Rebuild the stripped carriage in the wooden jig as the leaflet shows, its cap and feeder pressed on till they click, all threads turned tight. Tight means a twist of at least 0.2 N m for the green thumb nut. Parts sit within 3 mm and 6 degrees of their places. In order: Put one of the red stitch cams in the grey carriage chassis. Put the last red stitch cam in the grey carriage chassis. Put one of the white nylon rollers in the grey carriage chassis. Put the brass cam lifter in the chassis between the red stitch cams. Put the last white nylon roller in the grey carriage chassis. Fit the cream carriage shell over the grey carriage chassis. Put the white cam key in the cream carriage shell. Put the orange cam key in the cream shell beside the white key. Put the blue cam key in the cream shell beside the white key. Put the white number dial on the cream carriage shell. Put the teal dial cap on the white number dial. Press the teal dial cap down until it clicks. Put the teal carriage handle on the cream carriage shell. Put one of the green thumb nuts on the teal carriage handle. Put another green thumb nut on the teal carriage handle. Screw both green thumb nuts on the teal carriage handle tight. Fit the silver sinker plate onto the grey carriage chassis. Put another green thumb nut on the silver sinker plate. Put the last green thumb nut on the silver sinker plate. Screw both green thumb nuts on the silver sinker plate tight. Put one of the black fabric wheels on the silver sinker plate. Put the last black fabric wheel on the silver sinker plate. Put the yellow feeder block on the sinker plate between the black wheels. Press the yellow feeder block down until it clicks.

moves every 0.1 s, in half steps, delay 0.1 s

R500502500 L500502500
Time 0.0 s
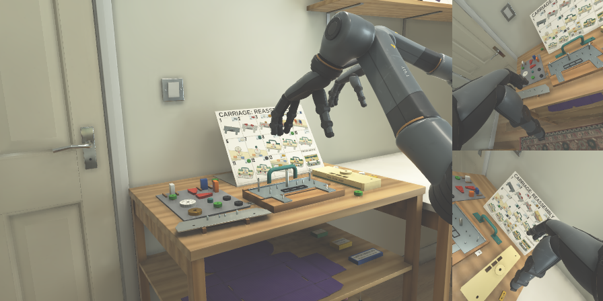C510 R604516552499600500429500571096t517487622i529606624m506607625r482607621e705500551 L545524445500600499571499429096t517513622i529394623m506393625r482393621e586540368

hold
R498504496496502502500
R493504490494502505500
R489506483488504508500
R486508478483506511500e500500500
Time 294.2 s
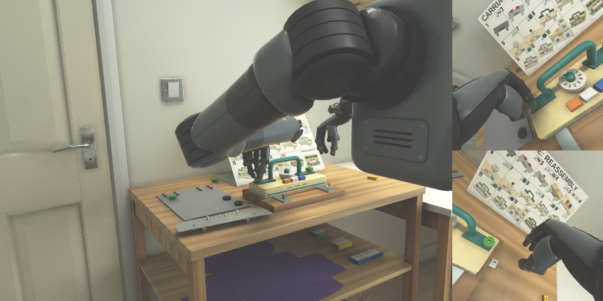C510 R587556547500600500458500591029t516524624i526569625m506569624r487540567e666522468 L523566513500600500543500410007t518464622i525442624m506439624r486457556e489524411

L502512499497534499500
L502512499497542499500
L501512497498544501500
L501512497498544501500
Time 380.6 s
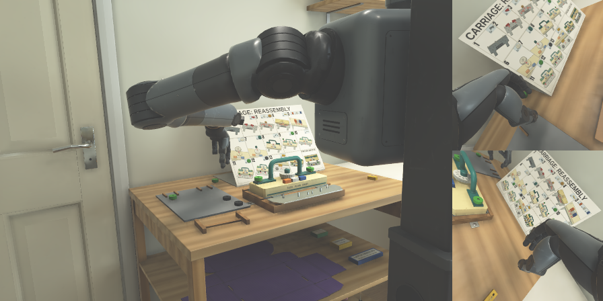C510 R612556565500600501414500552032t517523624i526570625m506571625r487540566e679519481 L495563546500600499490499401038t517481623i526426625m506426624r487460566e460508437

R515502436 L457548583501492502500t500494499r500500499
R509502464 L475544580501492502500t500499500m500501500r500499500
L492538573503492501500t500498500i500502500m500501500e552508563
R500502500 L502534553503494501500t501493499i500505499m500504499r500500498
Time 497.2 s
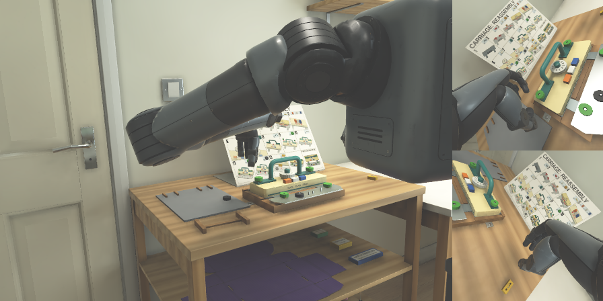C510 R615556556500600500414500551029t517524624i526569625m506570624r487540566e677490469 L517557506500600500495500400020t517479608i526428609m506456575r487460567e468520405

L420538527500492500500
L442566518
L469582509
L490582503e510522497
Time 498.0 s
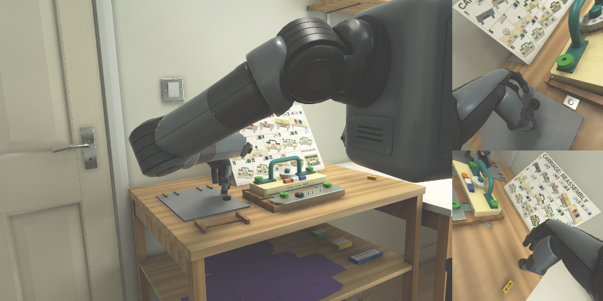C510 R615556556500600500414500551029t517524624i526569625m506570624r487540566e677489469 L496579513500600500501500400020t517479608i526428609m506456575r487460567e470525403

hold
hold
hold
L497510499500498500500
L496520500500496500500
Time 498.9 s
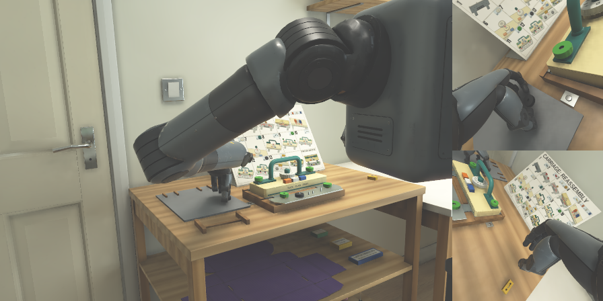C510 R615556556500600500414500551029t517524624i526569625m506570624r487540566e677489469 L496585513500600500503500400020t517479608i526428609m506456575r487460567e472528403

Lt500497500i500503500
Lt500495500i500505500
hold
Li500505500
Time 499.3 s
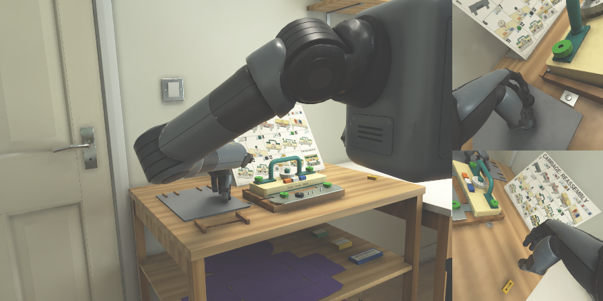C510 R615556556500600500414500551029t517524624i526569625m506570624r487540566e677489469 L496586513500600500503500400015t517476608i526432609m506456575r487460567e472528403

Li500505500
Lt500498500i500505500
L500504500t500502500i500501500
Lt500499499i500502498m500500498r500500499
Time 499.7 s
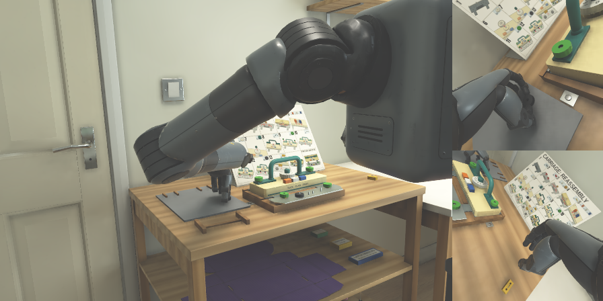C510 R615556556500600500414500551029t517524624i526569625m506570624r487540566e677489469 L496586513500600500503500400012t517474608i526436609m506456575r487460567e472528403

Lt501495498i500505497m500500497r500500497
Lt501493498i500506497m500500497
Lm500500497r500500497
Lt500493498i499507498m500500497r500500497
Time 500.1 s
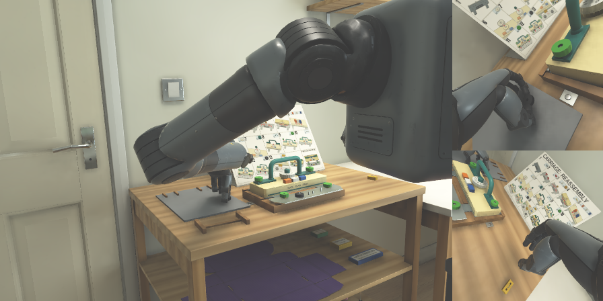C510 R615556556500600500414500551029t517524624i526569625m506570624r487540566e677489469 L496586513500600500503500400010t518473607i526436608m506456572r487460564e472528403

Lm500500497r500500497
Lm500500497r500500497
Lm500500497r500500497
L500502500
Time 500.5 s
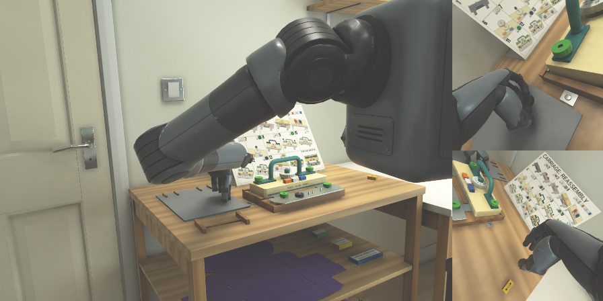C510 R615556556500600500414500551029t517524624i526569625m506570624r487540566e677489469 L496586513500600500503500400010t516472607i525436609m506456568r487460560e472528403

L500492500t502494498m500500497r500499498
L500478500
L500464500
L500452500i499508497m500499498r500499499
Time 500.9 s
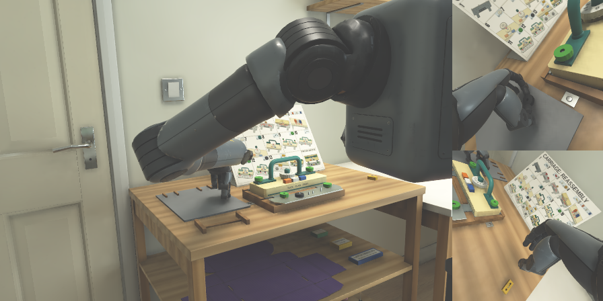C510 R615556556500600500414500551029t517524624i526569625m506570624r487540566e677489469 L496583513500600500503500400010t517472607i525436609m506456565r487459558e471527402

L498436501
L501420502
L505408502
L517408498
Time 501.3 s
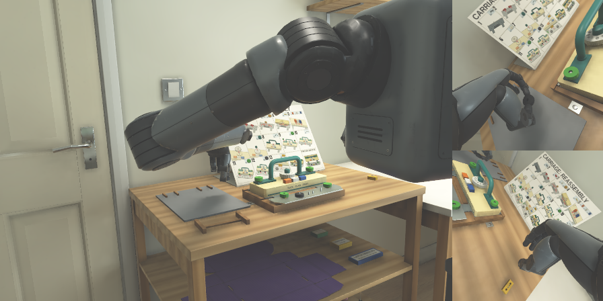C510 R615556556500600500414500551029t517524624i526569625m506570624r487540566e677489469 L496567513500600500502500400010t517472607i525436609m506455563r487458557e469522403

L545426495e492470515
L574450492
L593476489500502500500
L602494489
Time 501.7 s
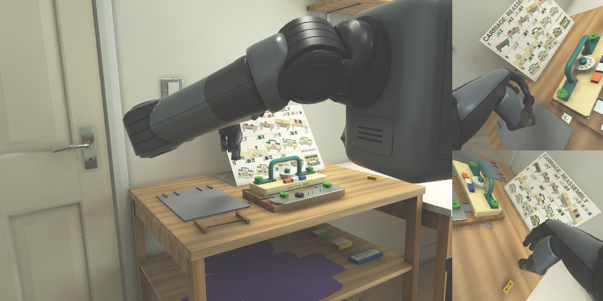C510 R615556556500600500414500551029t517524624i526569625m506570624r487540566e677490469 L508553511500600500502500400010t517472607i525437609m506455563r487458557e467517406

L605502490500502500500
L605502487
L605502487500502500500e532512545
L604502488499504498500
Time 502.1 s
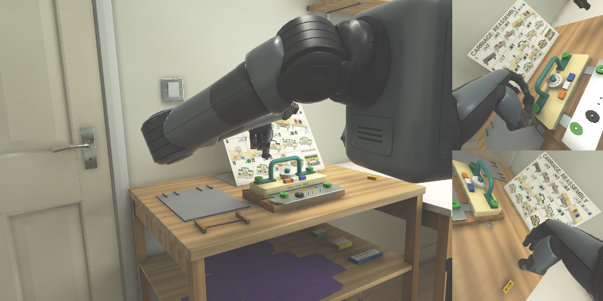C510 R615556556500600500414500551029t517524624i526569625m506570624r487540566e677490469 L530552509500600501501501400010t517472607i525437609m506455563r487458557e473522413

L604502488
L604504488500502500500
L601506487
L597514489500502500500
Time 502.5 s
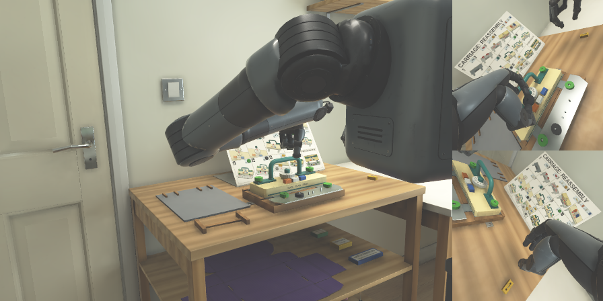C510 R615556556500600500414500551029t517524624i526569625m506570624r487540566e677490469 L550552506500600500499500400010t517472607i525437609m506455563r487458557e483525423

L580544491
L555572493500502500500e532520511
L529582494
L508576498
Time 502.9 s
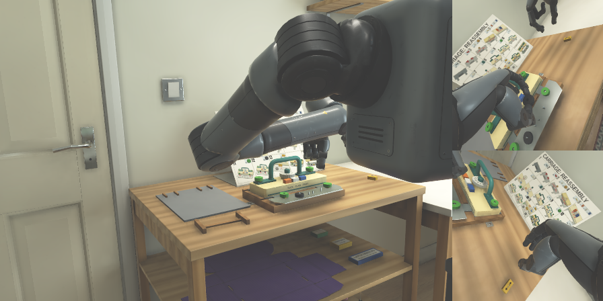C510 R615556556500600500414500551029t517524624i526569625m506570624r487540566e677490469 L568563504500600500498500400010t517472607i525437609m506455563r487458557e493530429

L499564498
L497548499
L500526500
hold
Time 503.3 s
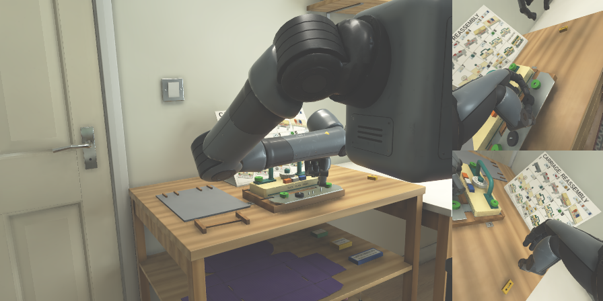C510 R615556556500600500414500551029t517524624i526569625m506570624r487540566e677490469 L568575504500600500498500400010t517472607i525437609m506455563r487458557e494534426

hold
hold
L497504504
L496506504
L497508504
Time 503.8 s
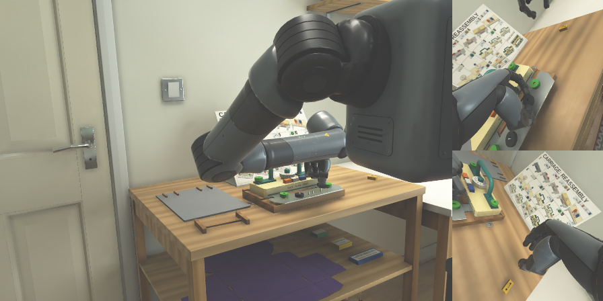C510 R615556556500600500414500551029t517524624i526569625m506570624r487540566e677490469 L568576505500600500498500400010t517472607i525437609m506455563r487458557e494535426

L500508500
L500508500
L500510500
L500512500
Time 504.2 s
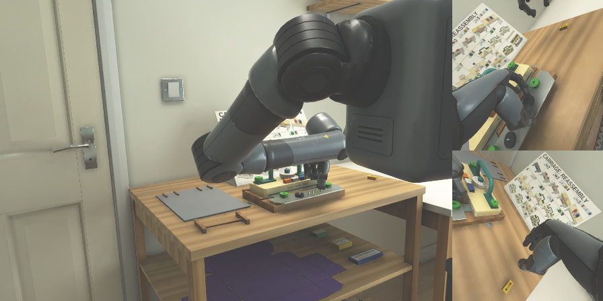C510 R615556556500600500414500551029t517524624i526569625m506570624r487540566e677490469 L567577505500600500498500400010t517472607i525437609m506455563r487458557e494535426

L500512500
L500512500
L500514500
hold
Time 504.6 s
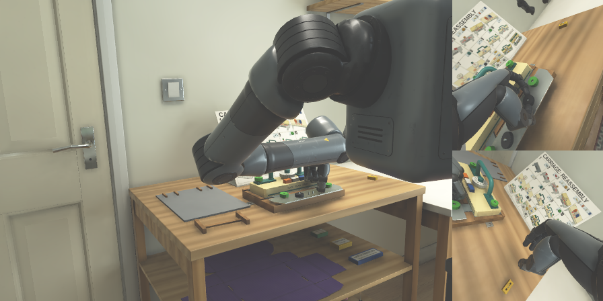C510 R615556556500600500414500551029t517524624i526569625m506570624r487540566e677490469 L568579505500600500498500400010t517472607i525437609m506455563r487458557e495536425

L500506500
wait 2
Lt501497499i500504498
Lt500501500i500501500
Li500499500
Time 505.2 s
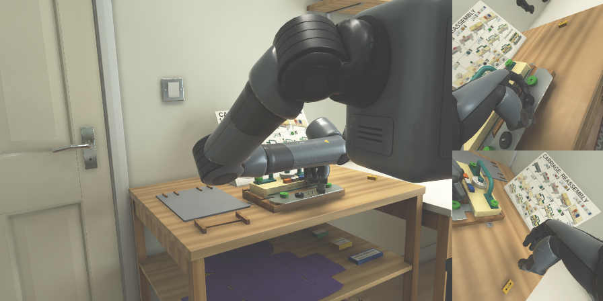C510 R615556556500600500414500551029t517524624i526569625m506570624r487540566e677490469 L568580505501600500498500400010t517473607i525436609m506455563r487458557e495536425

Lt500502500i500498500
Lt500502500i500498500
Lt500503500i500497500
Lt500505500i500493500m500501504r500501503
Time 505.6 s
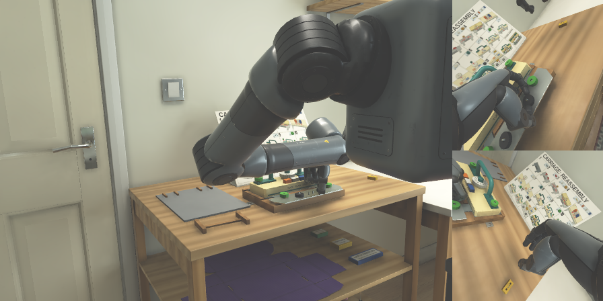C510 R615556556500600500414500551029t517524624i526569625m506570624r487540566e677490469 L568580505501600500498500400014t517475607i526435609m506455563r487458557e495536425

Lt501505500i501493500m500500506r500501505
Lt501504500i501494500m500500506r500501505
Lt500501500m500500506r500501506
Lt500499500i500501500m500501506r500501505
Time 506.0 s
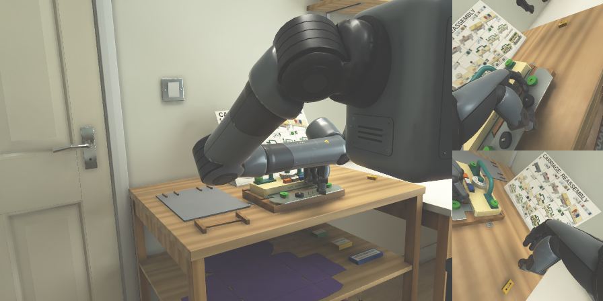C510 R615556556500600500414500551029t517524624i526569625m506570624r487540566e677490469 L568580505501600500498500400022t518480607i526427609m506455570r487459562e495536425

Lt500495499i500505499m500501503r500500502
Lt500493499i499508498m500500497r500500497
Lt500493499i499507498m500500497r500500497
Lt500502501i500498501m500500502r500500502
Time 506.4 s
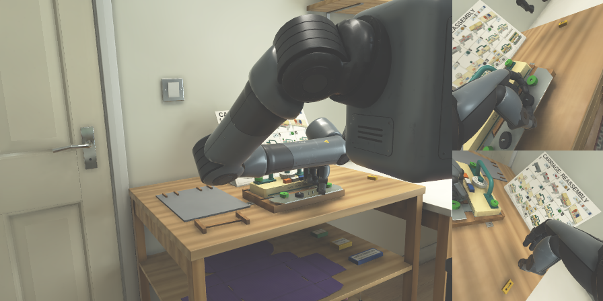C510 R615556556500600500414500551029t517524624i526569625m506570624r487540566e677490469 L568580505500600500498500400014t518475606i526433607m506456572r487460564e495536425

R503504501499508498500m500499500 L497486499
R507510501499524498500 L490460498t500504501i501495502e484478508
R509514500500534500500 L465450493i500498501
R511514499501536502500 L429458484
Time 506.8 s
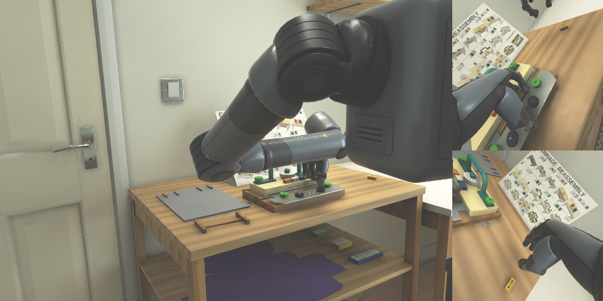C510 R616557556501600500420501561029t517524624i526569625m506569624r487540566e678489468 L566574505501600500498500400018t517478608i526430609m506456575r487460567e493535426

R509514500500536500500 L406470478
R509514500502536499500 L397476478500502500500
R507514501502536499500 L394478477e429458440
R512516501500538500500 L396478476
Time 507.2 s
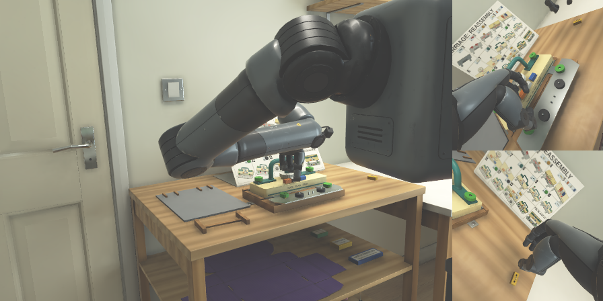C510 R618559556500600500437500578029t517524624i526569625m506569624r487540566e681487466 L549568501500600501498501400019t517478608i526429609m506456575r487460567e480529416

R512514501501538502500 L399478477497502499500
R512516501501536502500 L397478478
R509514500501536502500 L394478477500502500500
R509516500500536500500 L396478476
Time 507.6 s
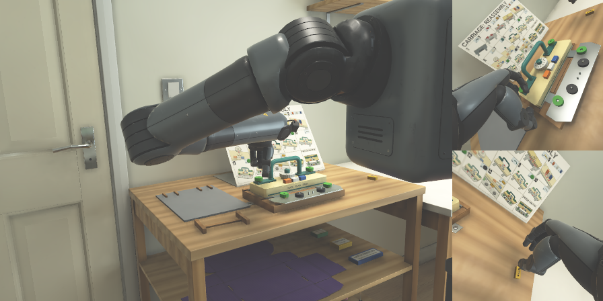C510 R620562557500600500464500593029t517524624i526569625m506569624r487540566e682488465 L523562495500600500496500400019t517478608i526429609m506456575r487460567e467519401

R509516500502536499500e498502501 L396478476
R510516502502538499500 L394476477
R510514502500538500500 L394476477500502500500
R512516501500536500500 L396476476
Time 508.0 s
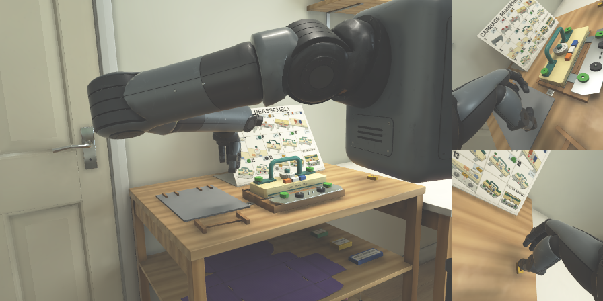C510 R622565557500600500491500600029t517524624i526569625m506569624r487540566e681490466 L501557490500600500495500400019t517478608i526429609m506456575r487460567e460505386

R509516500500536500500 L406488478e495420455
R510514502500536500500 L427506483
R510514502500536500500 L452516489
R512516501500536500500
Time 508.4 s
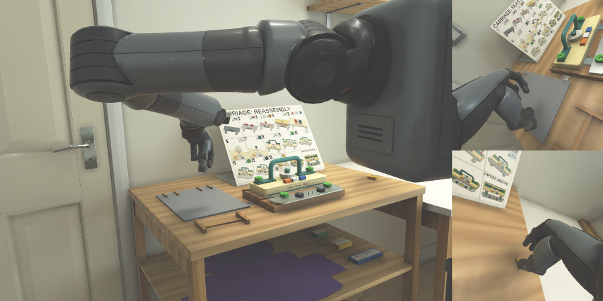C510 R625568557499600500518500598029t517524624i526569625m506569624r487540566e679493467 L483555486500600500494500400019t517478608i526429609m506456575r487460567e458491377

R512516501499536498500 L496504500
R509516500499536498500
R509514500502536499500
R510514502502536499500
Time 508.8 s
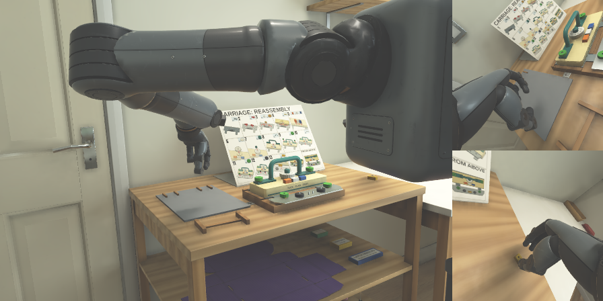C510 R627571557500600500544500590029t517524624i526569625m506569624r487540566e675496469 L482556486500600500494500400019t517478608i526429609m506456575r487460567e458490376

R510514502500536500500e474504515
R510514502500536500500
R510518502500534500500
R509526500499530498500
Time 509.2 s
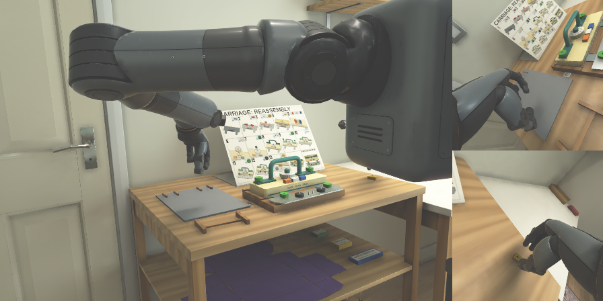C510 R629573558499600500567500574029t517524624i526569625m506569624r487540566e671499472 L482556486500600500494500400019t517478608i526429609m506456575r487460567e458490376

R506522499499520498500
R502512499500508500500
hold
R500500500
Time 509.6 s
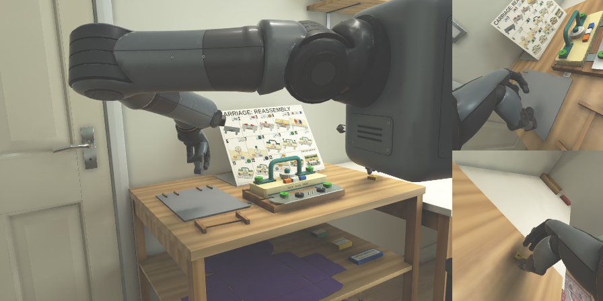C510 R630577558500600500575500566029t517524624i526569625m506569624r487540566e667502473 L482556486500600500494500400019t517478608i526429609m506456575r487460567e458490376

hold
hold
R496514497
R495526494
R497530495
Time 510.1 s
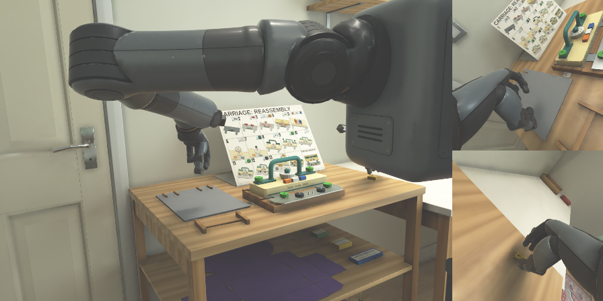C510 R630578557500600500575500566029t517524624i526569625m506569624r487540566e667502473 L482556486500600500494500400019t517478608i526429609m506456575r487460567e458490376

R499524498
R500514500
R500506500
hold
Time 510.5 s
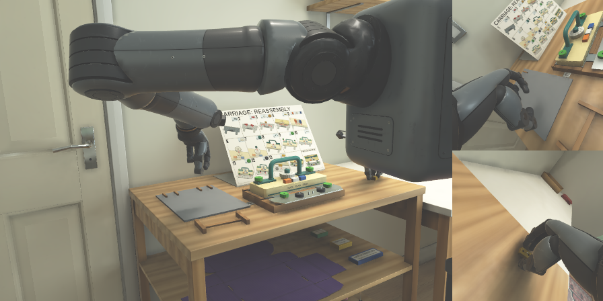C510 R629582557500600500575500566029t517524624i526569625m506569624r487540566e665505473 L482556486500600500494500400019t517478608i526429609m506456575r487460567e458490376

hold
Rt500503500i500497500m500498500
Rt500505500i499495500m500496500
Rt500505500i499495500m500496500
Rt500504500i499494500m500496500
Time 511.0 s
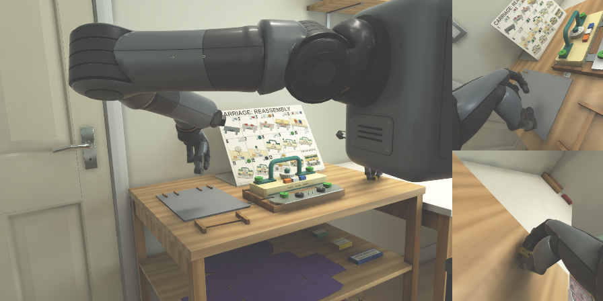C510 R629582557500600500575500566024t517527624i525567625m506567624r487540566e665505473 L482556486500600500494500400019t517478608i526429609m506456575r487460567e458490376

Rt500504500i499494500m500496500
Rt500504500i499494500m500496500
Rt500504500i499494500m500496501
Rt500500499i500499499m500498500
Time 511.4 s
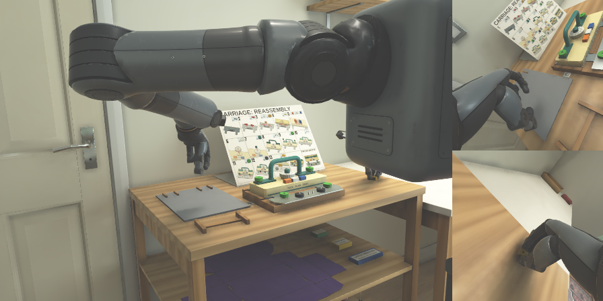C510 R629582557500600500575500566014t517531624i525560625m506562624r487540566e665505473 L482556486500600500494500400019t517478608i526429609m506456575r487460567e458490376

Rt501506498i500496498m500499499
Rt501511497i500495498m500497498r500500497
Rt502515496i499493498m500495498
Rm500495498r500500497
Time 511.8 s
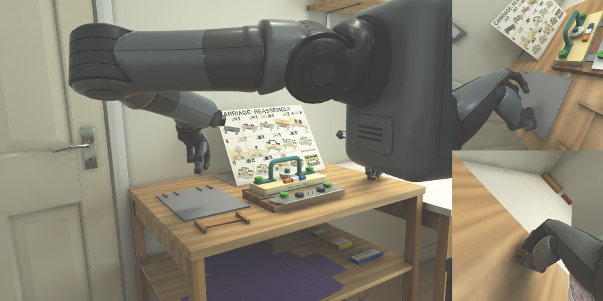C510 R629582557500600500575500566013t517531623i525559625m506561624r487540566e665505473 L482556486500600500494500400019t517478608i526429609m506456575r487460567e458490376

Ri499492497r500500497
Rr500500497
Rr500500497
R500500500
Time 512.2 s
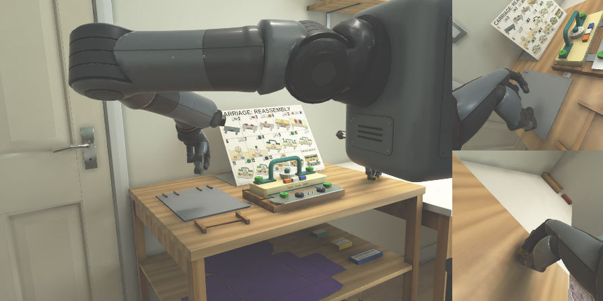C510 R629582557500600500575500566012t517532623i525559625m506561624r487540562e665505473 L482556486500600500494500400019t517478608i526429609m506456575r487460567e458490376

R500488500r500501497
R500474500
R496462496500496500500
R485456488500492500500r500501499e519466497
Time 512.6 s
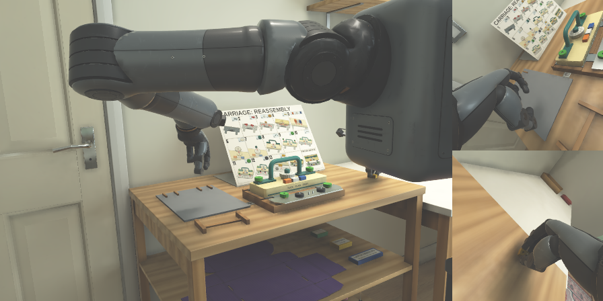C510 R629579557500600500575500566012t517532623i525559625m506561624r487541558e666503473 L482556486500600500494500400019t517478608i526429609m506456575r487460567e458490376

R466460472500482500500e521466496
R444468456498472501500e521472494
R433480447498466501500e519482493
R429490444500464500500e512484496
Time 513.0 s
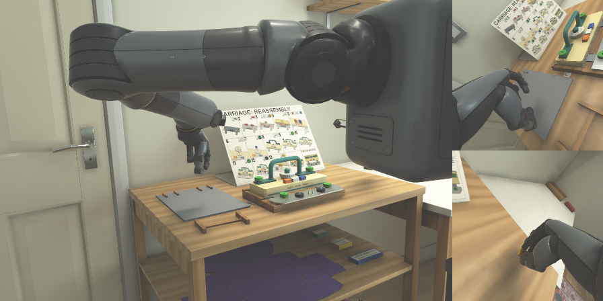C510 R622570551500600500566500575012t517532623i525559625m506561624r487542557e671498472 L482556486500600500494500400019t517478608i526429609m506456575r487460567e458490376

R425494441500462500500e506488499
R425494441498462501500
R425494441498462501500
R425494441498462501500
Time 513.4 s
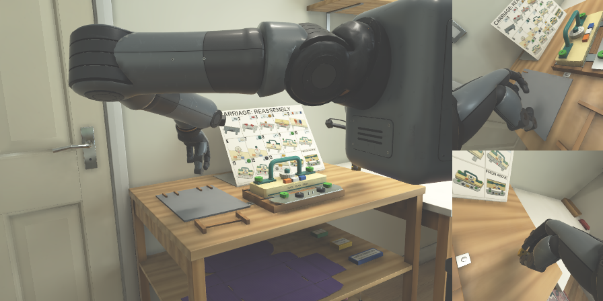C510 R608568540500600500546500589012t517532623i525559625m506561624r487542557e672496471 L482556486500600500494500400019t517478608i526429609m506456575r487460567e458490376

R425494441498462501500
R425494441500462500500e488494506
R426494443500462500500e482492509
R426494443498462501500e480494510
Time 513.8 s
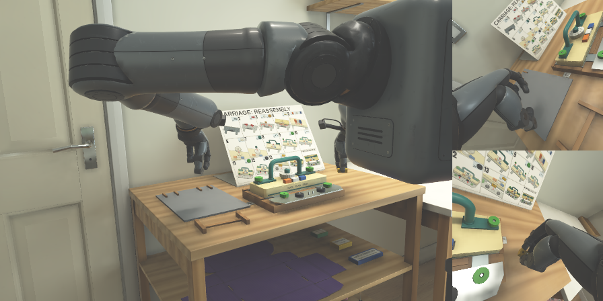C510 R592566527500600500518500598012t517532623i525559625m506561624r487542557e671496472 L482556486500600500494500400019t517478608i526429609m506456575r487460567e458490376

R425496441498462501500e480496510
R425494441500462500500e479494511
R427494440500462500500
R428496442498462501500
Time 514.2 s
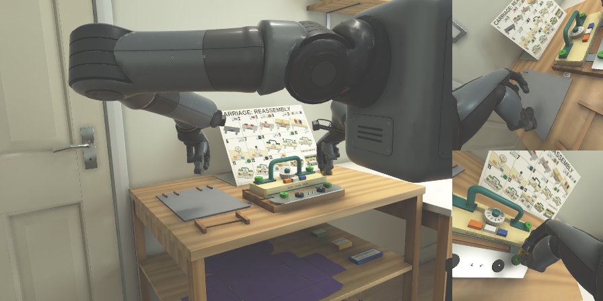C510 R576565514500600500490500599012t517532623i525559625m506561624r487542557e666496474 L482556486500600500494500400019t517478608i526429609m506456575r487460567e458490376

R436512449498466501500
R447532457500472500500
R469544475501484502500e479516504
R488542490499494503500
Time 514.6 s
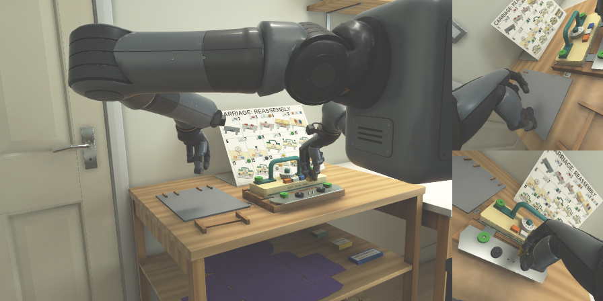C510 R560566502501600500462501592012t517532623i525559625m506561624r487542557e659499477 L482556486500600500494500400019t517478608i526429609m506456575r487460567e458490376

R499526498
R500510500
hold
hold
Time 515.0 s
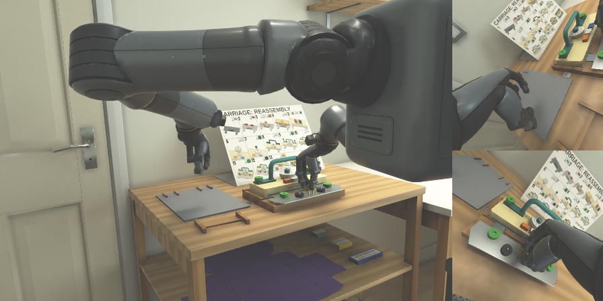C510 R558572501500600499459500591012t517532623i525559625m506561624r487542557e657501477 L482556486500600500494500400019t517478608i526429609m506456575r487460567e458490376

R506502495500498500500
R510500488
R507500492500498500500
hold
hold
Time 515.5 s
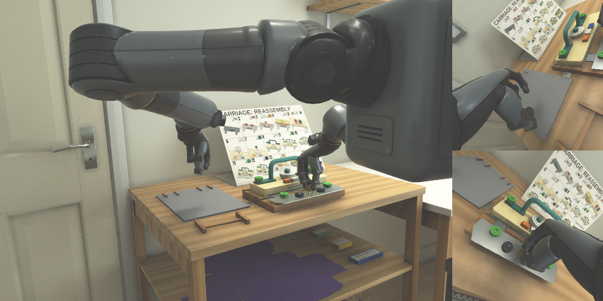C510 R559572499500600499458500591012t517532623i525559625m506561624r487542557e659501476 L482556486500600500494500400019t517478608i526429609m506456575r487460567e458490376

R499502498499502498500
R501502497496502497500
hold
hold
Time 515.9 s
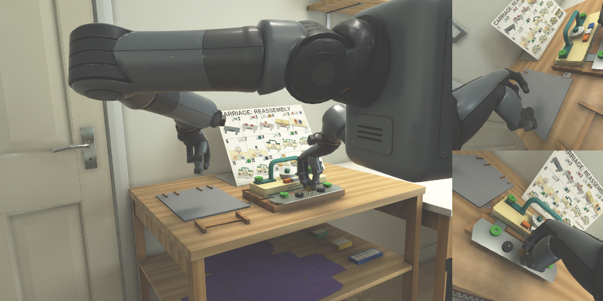C510 R560572499501600498459502591012t517532623i525559625m506561624r487542557e659501476 L482556486500600500494500400019t517478608i526429609m506456575r487460567e458490376

Rt501513496m500494497r500501499
hold
hold
R498502501
